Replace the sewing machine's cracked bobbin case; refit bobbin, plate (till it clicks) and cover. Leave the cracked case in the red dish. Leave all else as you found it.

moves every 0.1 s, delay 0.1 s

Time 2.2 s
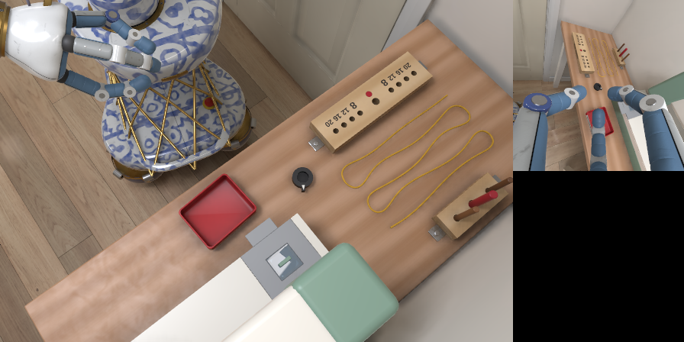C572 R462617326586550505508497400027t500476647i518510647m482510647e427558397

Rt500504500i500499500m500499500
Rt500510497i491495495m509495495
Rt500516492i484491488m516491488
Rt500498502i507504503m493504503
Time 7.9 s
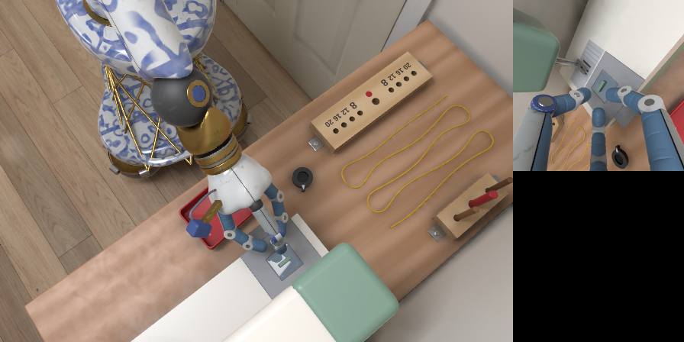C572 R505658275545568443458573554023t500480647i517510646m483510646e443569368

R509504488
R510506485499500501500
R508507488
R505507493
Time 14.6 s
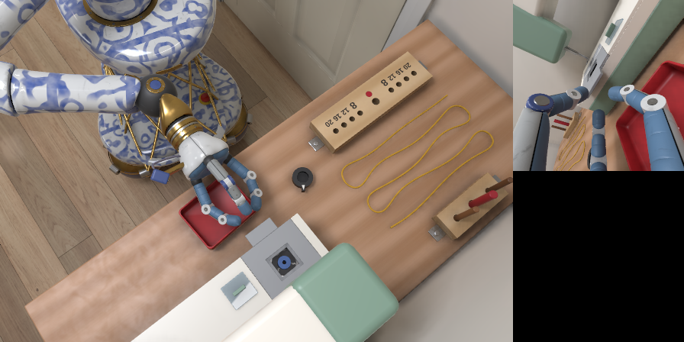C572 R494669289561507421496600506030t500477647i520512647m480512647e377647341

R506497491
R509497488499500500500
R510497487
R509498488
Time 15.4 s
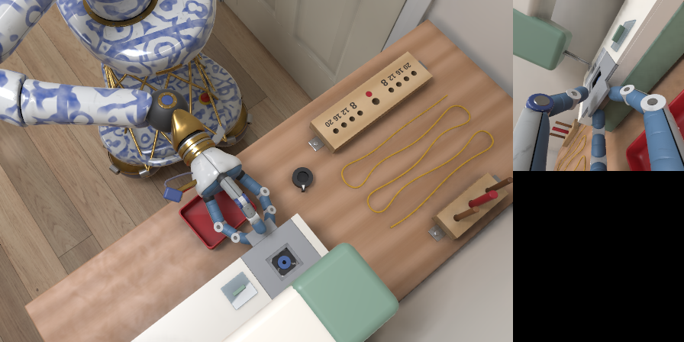C572 R500668281561507421496600505030t500477647i520512647m480512647e383646337

R501500499t500505500
R501500499t500505500i495497500m505497500
Rt500505500i495497500m505497500
Rt500505500i495497500m505497500
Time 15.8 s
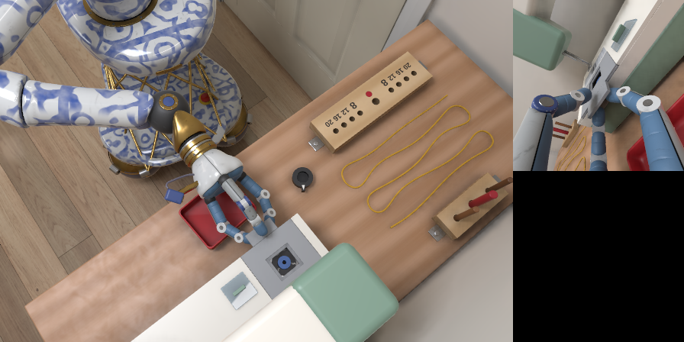C572 R500668280561507421496600505018t500483647i515509647m485509647e383646337

Rt500505500i495497500m505497500
Rt500505500i499499499m506496499
Rt500505500m506496499
Rt500505500i501500499m507495499
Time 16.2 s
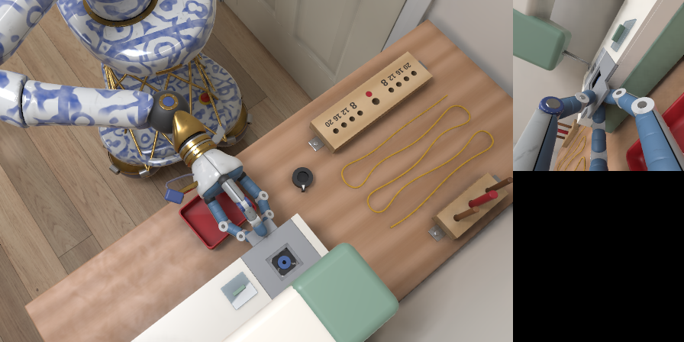C572 R500668281561507421496600505010t500489647i512508647m489507648e383646337

Rt500500499
Rt500510495i488492494m513491492
Rt500524484i470482477m529481474
Rt500536471i460476458m539474453
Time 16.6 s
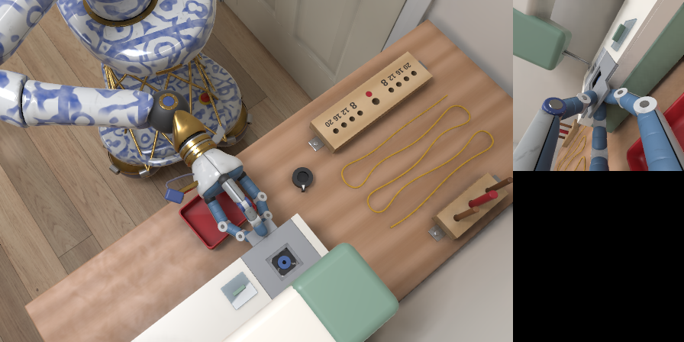C572 R500668280561507421496600505004t500490647i509507646m494507647e383646337

R499498500t500537468i463476457m538474452
R499497501i464476459m537474453
R499495501t500536470
R499493502i465475459m536472453
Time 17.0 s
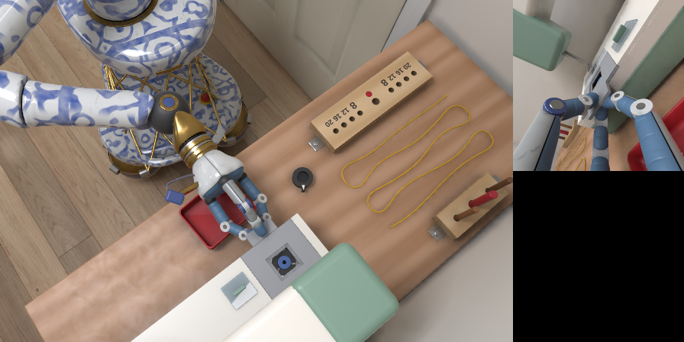C572 R500668280561507421496600506000t500493645i506507644m496507646e383645337

R499493501
R499492501t500535471i464476458
R500491500499500499500
R500491501498500498500
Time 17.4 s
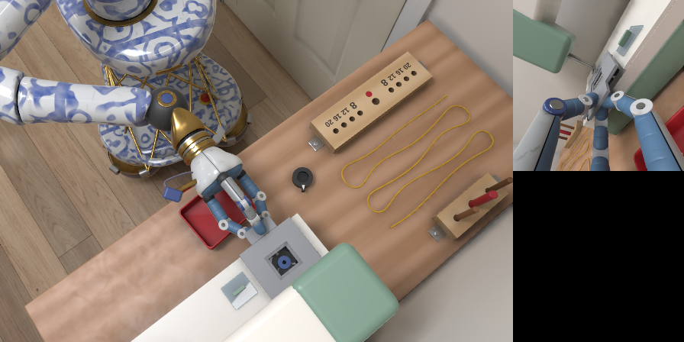C572 R500664280561507421496600505000t500492645i506506644m497506645e383643337

R500491501497500498500
R499491501497500498500
R495492498497500498500
R488494493m535471454
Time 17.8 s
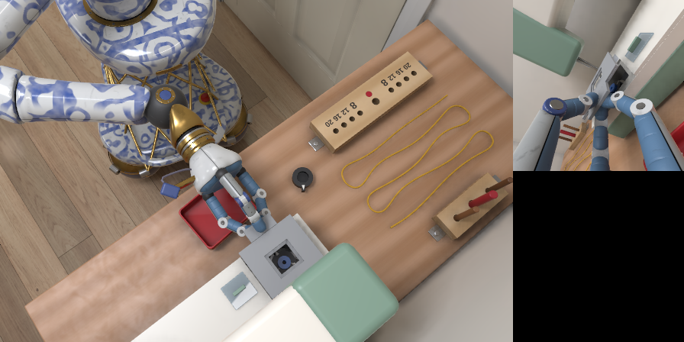C572 R499660281561502421499600501000t500492645i506506644m497506645e382644338

R479498486
R471501479
R467503474
R465504473500500499500
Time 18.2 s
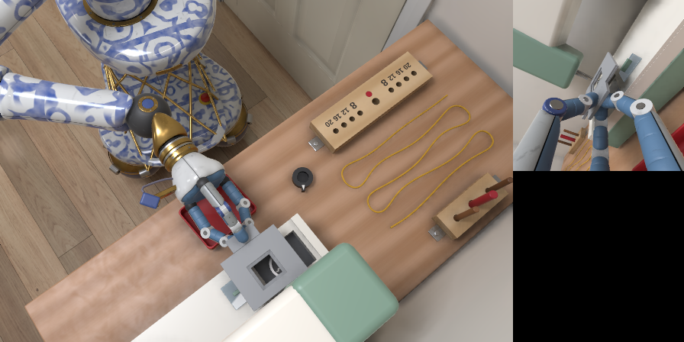C572 R489660274561500421500600500000t500492645i506506644m496506645e373645344

R464504472
R464504471
R467505474
R472507478t501535470i464476457m534470454
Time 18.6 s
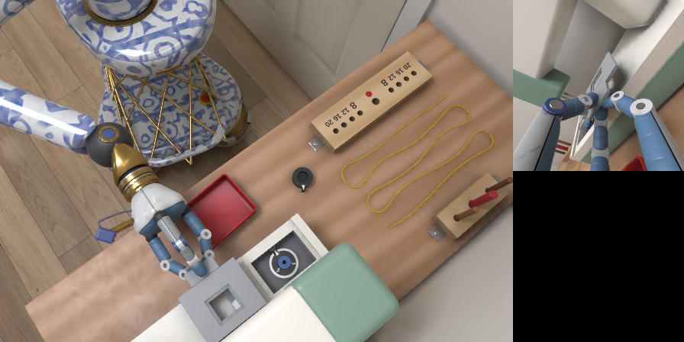C572 R474662261561500421500600500000t500492645i506506644m496506645e366650351

R481509484501500501500
R491512491502500502500
R498510496t501535471i464477458
Rt501535471m534470455
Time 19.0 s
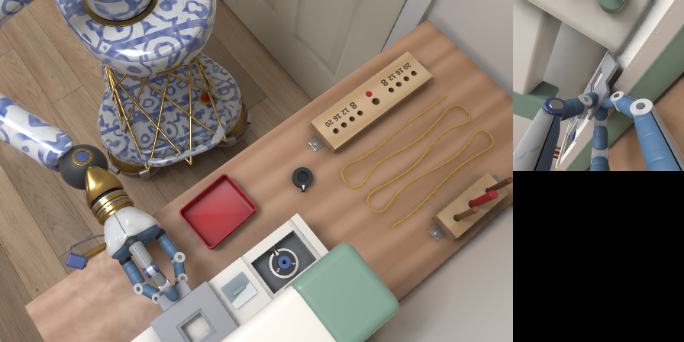C572 R467666255561502421498600502000t500492645i506506644m496506645e365652353

Rt501535471i464476458
Rt501535470
Rt501534472i465477460m534471455
Rt501518489i480487485m520485484
R500500500t500499500i499500500m501500500
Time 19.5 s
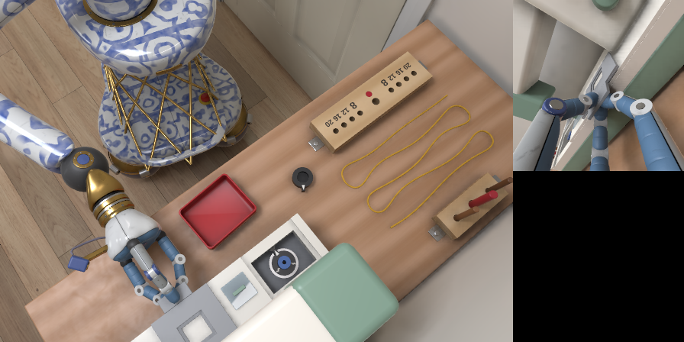C572 R467667255561502421498600502000t500492645i506506644m496506646e365652353

Ri501500500m499500500
Rt500499499i501501499m499501499
Rt500500499i501500499m499500499
Rt500498499i502501499m498501499
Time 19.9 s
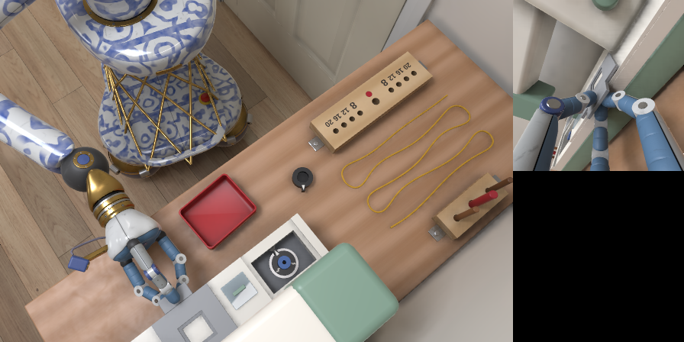C572 R467667255561502421498600502005t500489646i508508644m494508646e365653353

Rt500492500i507503501m491503500
Rt500490501i507502502m489503501
Rt500494501i506501502m491502501
Ri504500502
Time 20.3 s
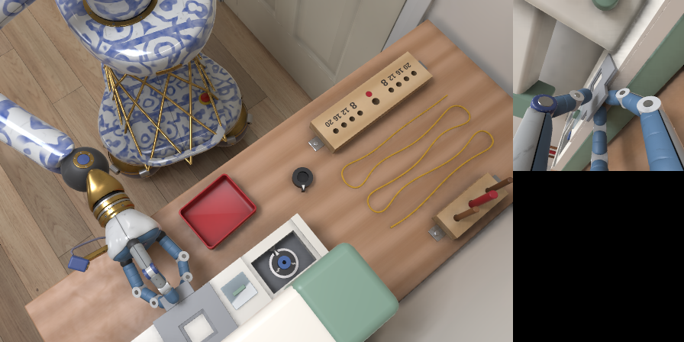C572 R467667255561502421498600502021t500480646i515510646m485510646e365653353

R499500502m498500500
R496500505
R493500509
R492499511i501501500m499500500
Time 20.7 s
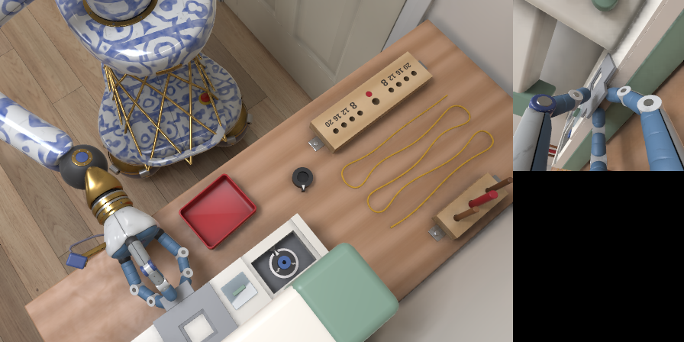C572 R465667258561502421498600502023t500480646i517510647m483510646e363653355

R494497513502500501500t500494500i506504500m494503500
R499494514505500503500t500493500i507504500
R504491517508500506500m495503500
R509489519510500508500e509425496
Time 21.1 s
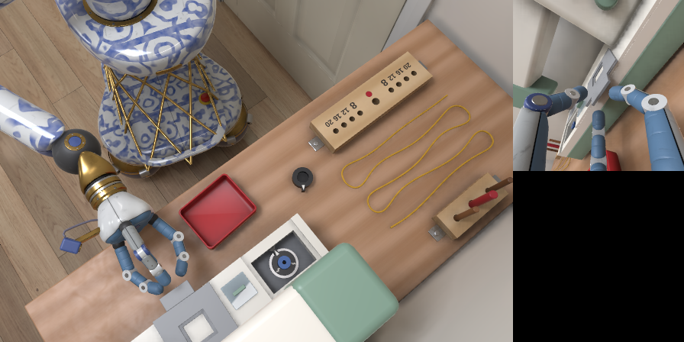C572 R465665264561510421494599508036t500474646i522513647m478513646e361640357

R516489517511500510500
R522490512513500511500
R526491508514500510500
R528490506513500510500
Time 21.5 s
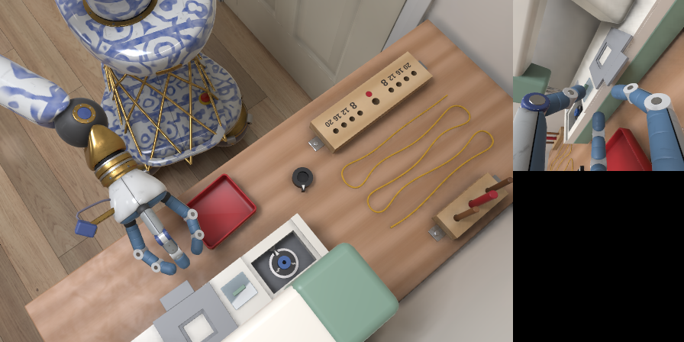C572 R474662270558533426480594527038t500473646i524514647m477514646e375606354

R529490505513500511500
R529491505513500511500
R528491505513500510500
R527493505512501510500
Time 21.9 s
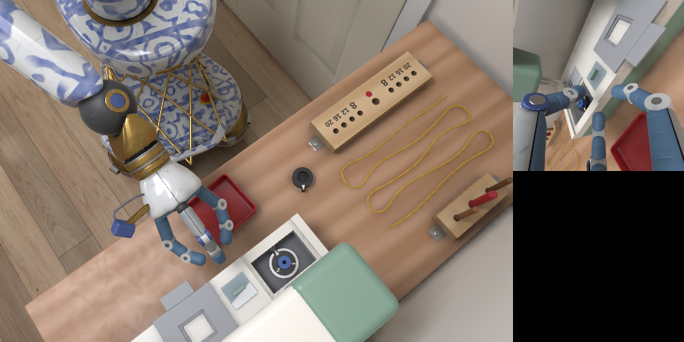C572 R486660272552556435466583544038t500473646i524514647m477514646e403580357

R527494504510501509500
R528496502508500506500
R528500500507500505500
R527504499506501505500e561498512
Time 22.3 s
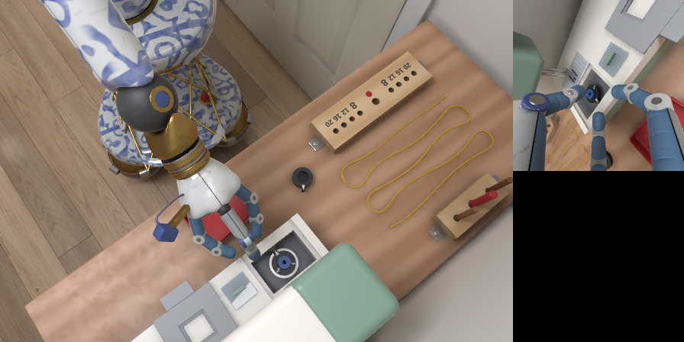C572 R498660273545569443458573554038t500473646i524514647m477514646e435569366

R526506499505501505500e545504506
R518510499e531507501
R510506499501500502500e517504500
R503502500e506502500
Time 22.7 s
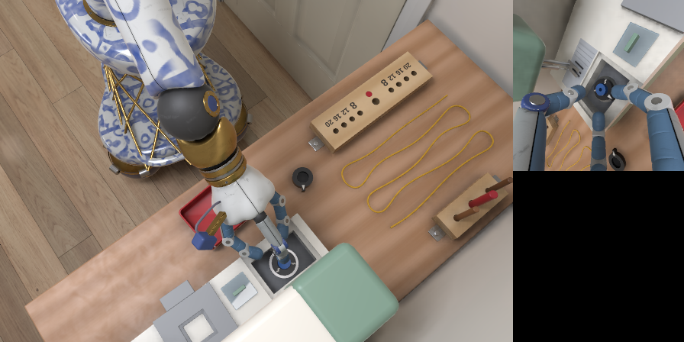C572 R506662273542573446455568558038t500473646i524514647m477514646e449571367

Re501501500
hold
R501501499
R504504495
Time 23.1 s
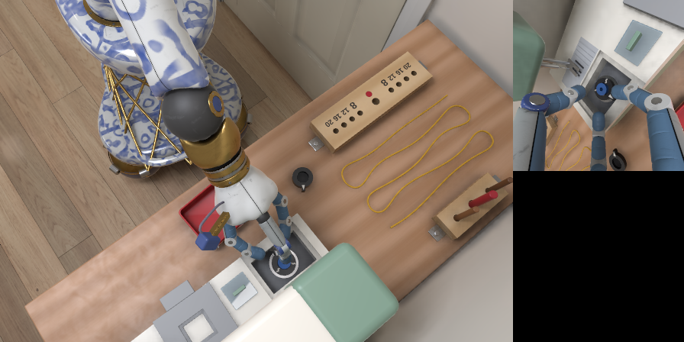C572 R506663273541574446455568558038t500473646i524514647m477514646e449571367

R508507491500500501500
R510508488
R509509489
R505509493499500500500
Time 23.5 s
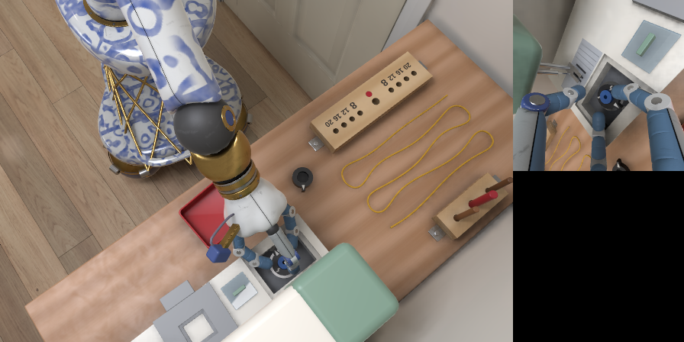C572 R510666268541574447454567558038t500473646i524514647m477514646e453575363

R502507497
R501504500
Rt500504500i497498500m502499501
R501503500t500509500i500501500m499501501
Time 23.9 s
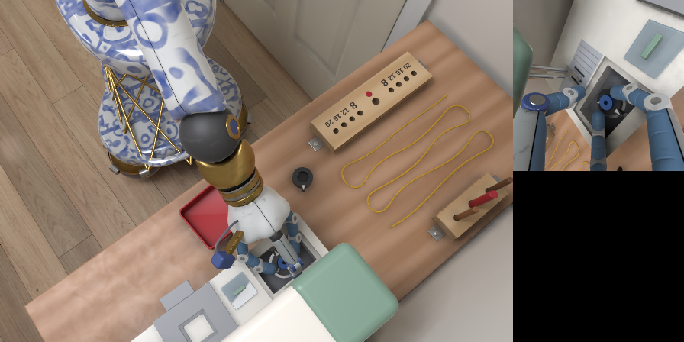C572 R510668268541574446454568558035t500474646i523512647m479512646e453576362

R500503500t500501500i497499499m501500500
R500503500t500502498i493497497m506498497
hold
R500503500
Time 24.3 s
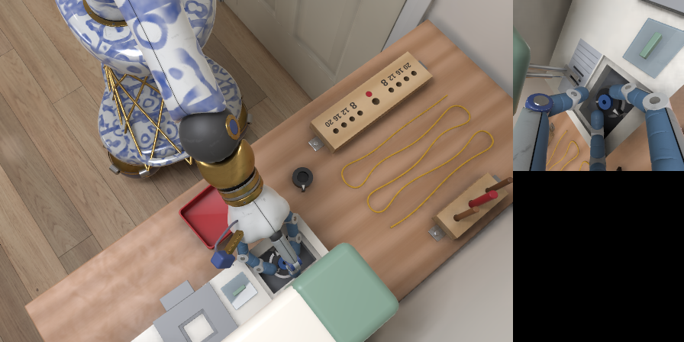C572 R510668268541574446454568558031t500478645i523511647m479510646e453576362

hold
Ri492499497
R501503499
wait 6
R501501499
R501499499t500503499i489497496m509498496
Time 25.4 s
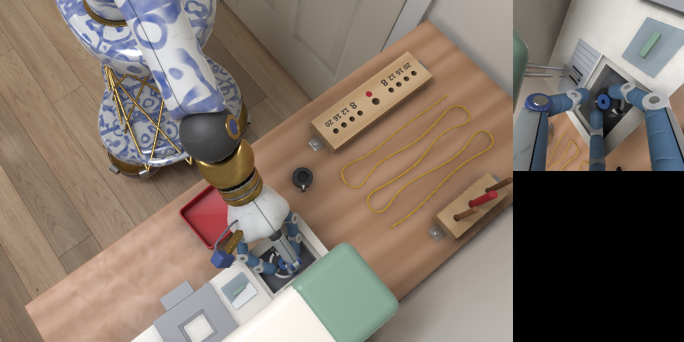C572 R510668268541574446454567558030t500479645i523510646m479509646e453576362

R501495499t500504498i486496494m512497495
R500491500t500504498m512496495
R498484503
R494479506t500501500
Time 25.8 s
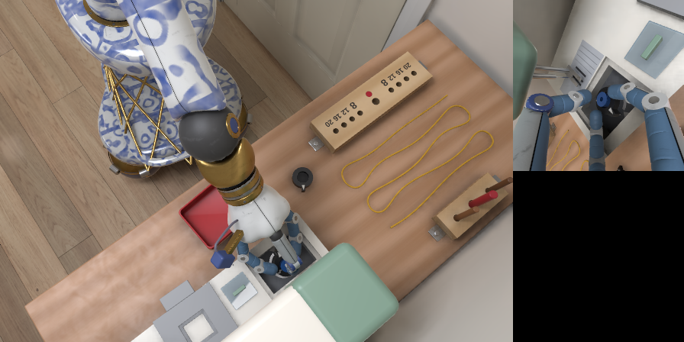C572 R510665268541574446454568558025t500483643i521508645m479508645e453575364

R482483515500499500500t500500501i490498496m510498496
R471492524500497500500t500495502i496501499m505502499
R463502529500497500500
R462511530501497501500
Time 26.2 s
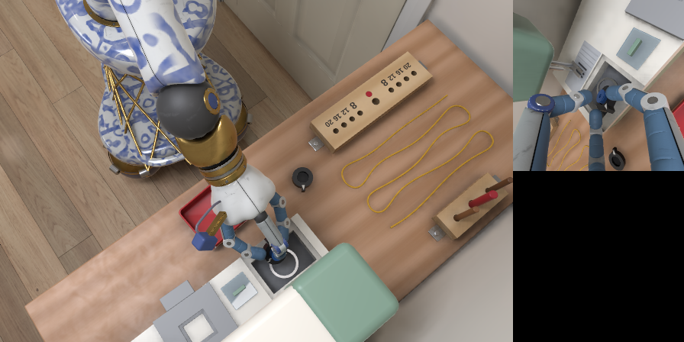C572 R501660276542573447453568556026t500481644i520508645m480508645e442568371

R464520528501497501500
R467526526501497500500
R473524520501497500500
R481518514
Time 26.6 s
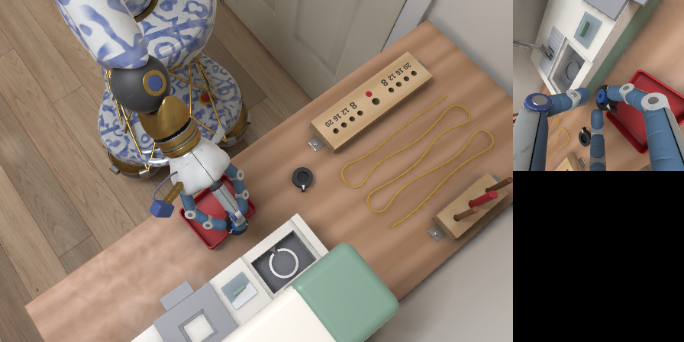C572 R487668287544574449451568555028t500478645i520509645m480510646e421568368

R491510508
R497503503
hold
hold
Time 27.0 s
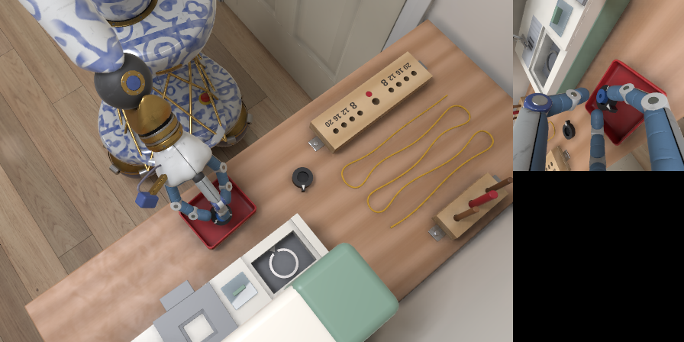C572 R483671290545574449450568554028t500478645i520509645m480510646e415570366

hold
R500500500
hold
hold
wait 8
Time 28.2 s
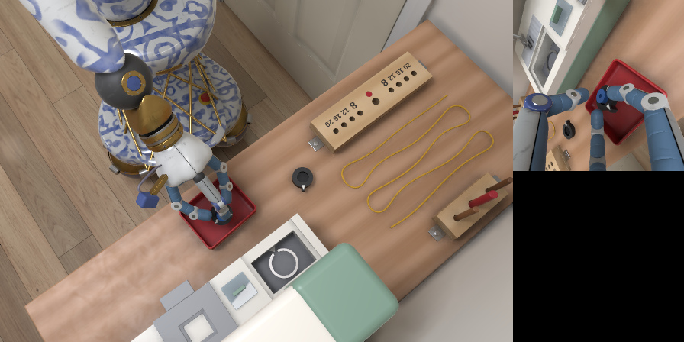C572 R483671290545574449450567554028t500478645i520509645m480510646e415570366

hold
hold
hold
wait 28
R500505501499497500500
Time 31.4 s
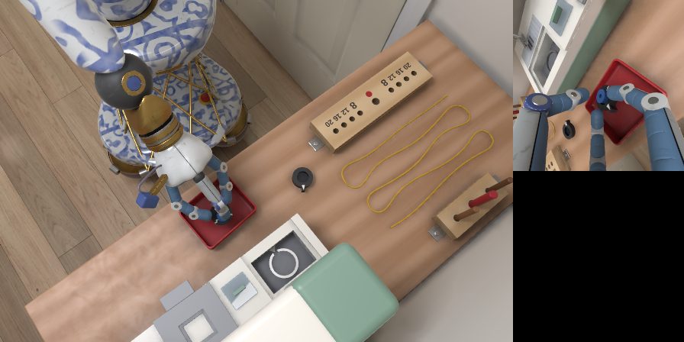C572 R483671290545574449450567554028t500478645i520509645m480510646e415570366

R501509501499494500500
R502512500499493500500
R503512501499492500500
R502513502499493500500
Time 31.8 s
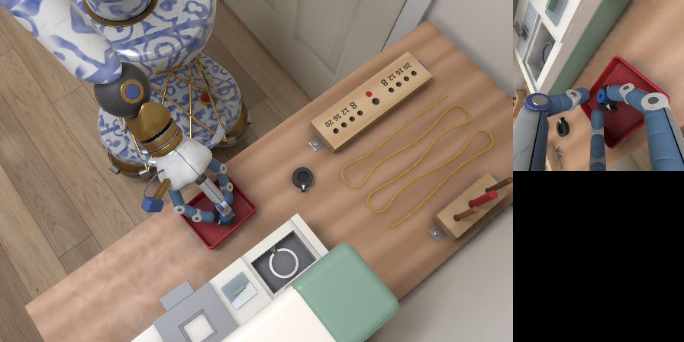C572 R484676291550573453445568548028t500478645i520509645m480510646e409575361

R501513502499494499500
R501511501500496499500
R500508500
hold
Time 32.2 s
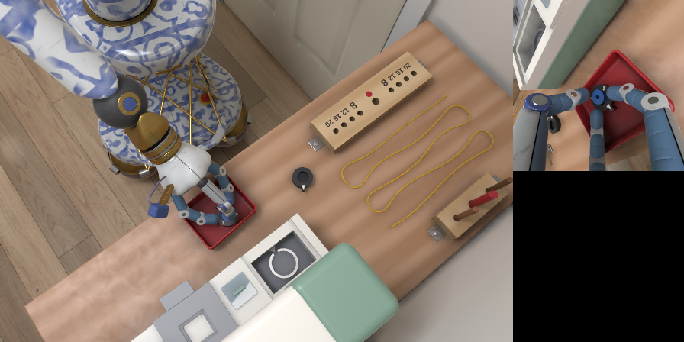C572 R485680291553572456442569544026t500478645i519508645m481509645e404580356

Rt500502500i495500499m504500499
Rt500503500i496498499m504499499
Rt500504499i495498498m504498498
Rt500502500i498499500m502499500
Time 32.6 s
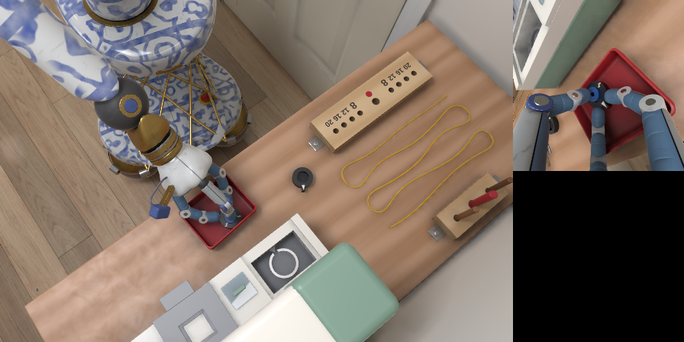C572 R485681291553572456443569544018t500481644i514508644m486508644e404581356

R500500500i498499500m502500500
hold
Rt500501500m501500500
hold
hold
Rm501500500
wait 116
R500499500t500498501i501501501m499501501
R500498500t500493502i507504502m493504502
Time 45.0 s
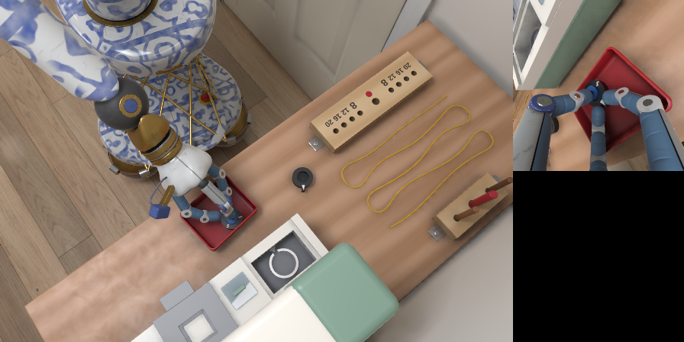C572 R485681291553572456443569544015t500483644i513507644m487507644e404581356

R500497500t500489502i512507503m489507503
R500496500t500490501i511507502m489507502
R500494500
R500492501
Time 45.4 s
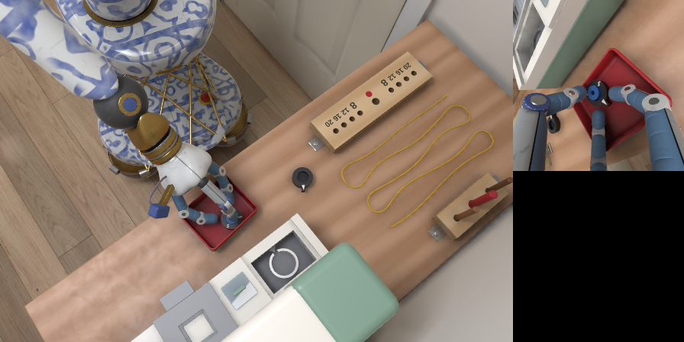C572 R485679291553572456443569544038t500472646i523514646m477514647e405579357

R500490501
R502488501500504500500
R508487502500507499500
R519487508500506498500e516490508
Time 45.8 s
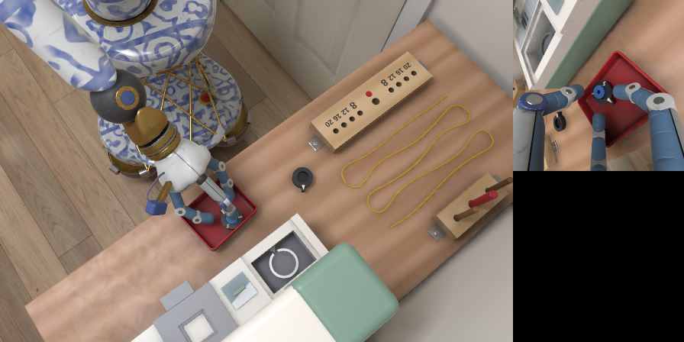C572 R486675292551572454444569546043t500470646i525515647m475515647e409575361

R528488515500503497500
R535493523500496498500
R538500529499490498500
R538506530499488498500
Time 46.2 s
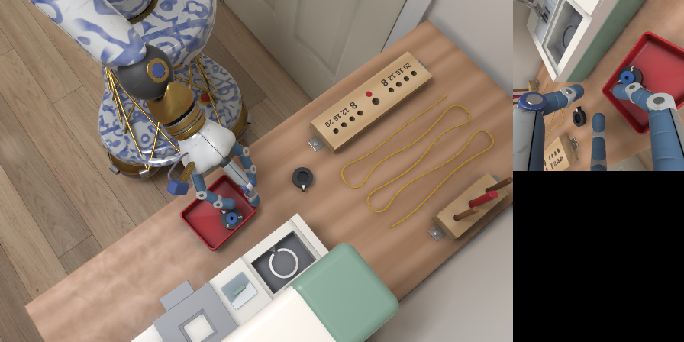C572 R498671299554571454446571546043t500470646i525515647m475515647e414574361

R535509528499489498500
R528512522499493499500
R520513516
R510508509
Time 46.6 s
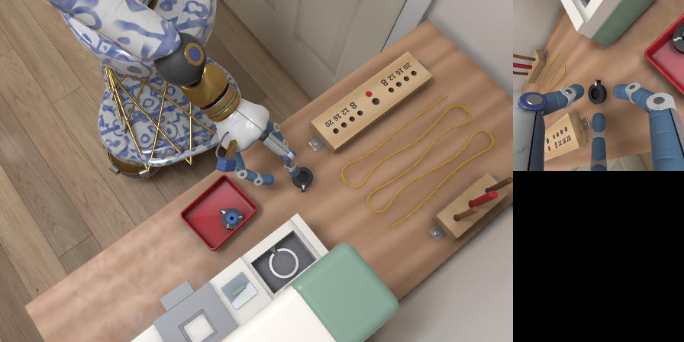C572 R511675310560569460442573538043t500470646i525515647m475515647e415578354

R503502503
hold
hold
R506501496500499500500
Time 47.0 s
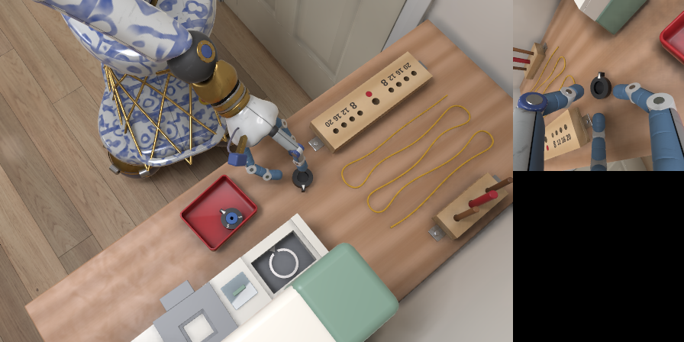C572 R514677312561569460442573537043t500470646i525515647m475515647e416581352

R512501492
R516501490500499501500
R516502491
R512505494
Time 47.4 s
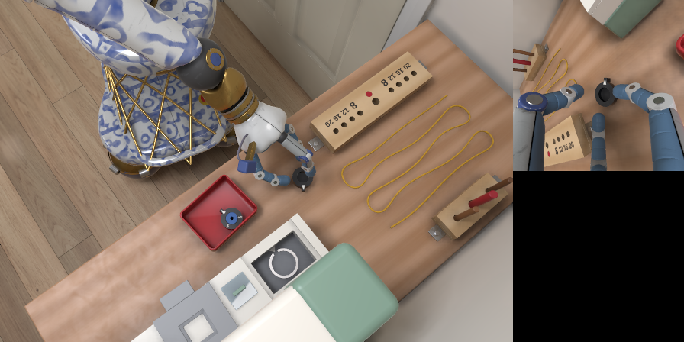C572 R519677309561569461441572537043t500470646i525515647m475515647e423581350

R505507497
R501504499499499500500
Rt500502500i498498500m503498500
R500500500500500500500t500508500i493496500m507495500
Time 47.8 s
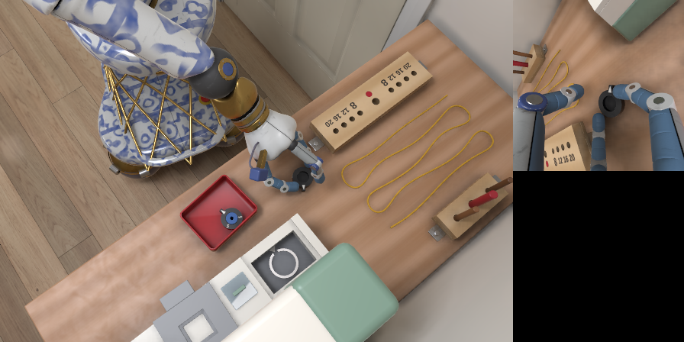C572 R521679307561569461441572536043t500470646i525515647m475515647e424584348

R500501500t500511500i490494500m510494500
Rt500504500i498499499m502499499
R500501500t500501499i494498497m506498497
R500502500t500503498i490496495m511496495
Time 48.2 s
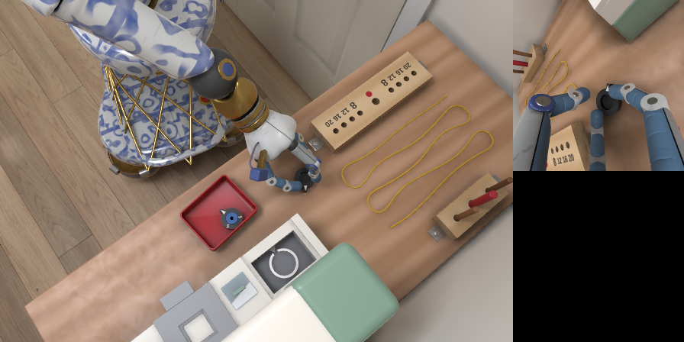C572 R521680307561569461441572536030t500479646i522511647m478510647e424584347

Rt500507497i486494494m514494494
Rt500506497
hold
hold
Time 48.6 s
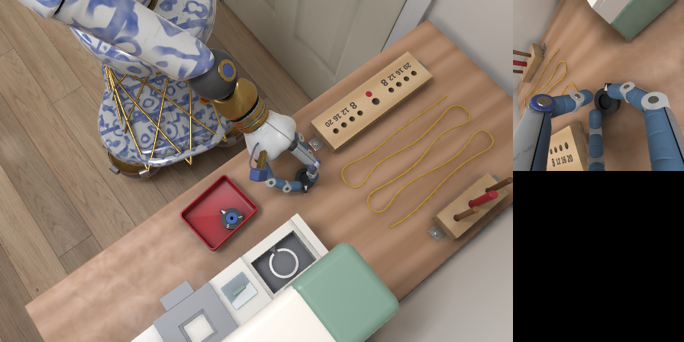C572 R521680307561569461441572536025t500485643i522508646m478506646e423584347

hold
Rt500499500
hold
hold
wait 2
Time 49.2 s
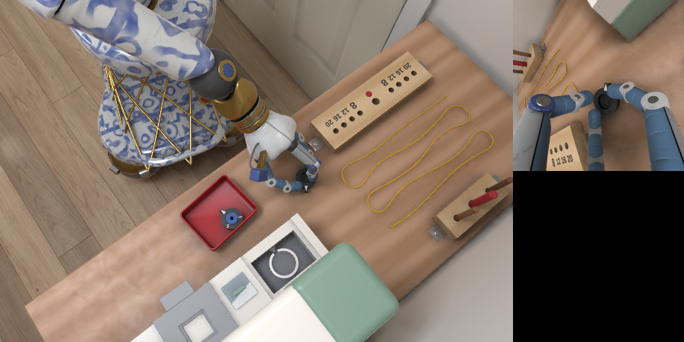C572 R521680307561569461441572536025t500484643i522508646m478506646e423584347

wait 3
R500495500500504500500
R500491500500508500500
R500492501500512500500
R500495501500515500500
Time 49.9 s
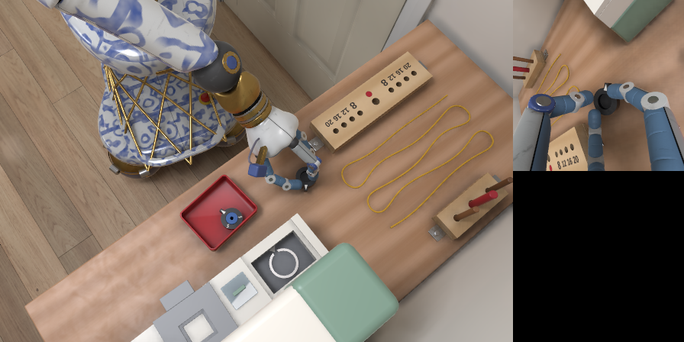C572 R521678307556569455445572542025t500484643i522508646m478506646e426582349

R501498501500516500500
R501499501500517500500
R501500500500517500500
R501500500499517500500
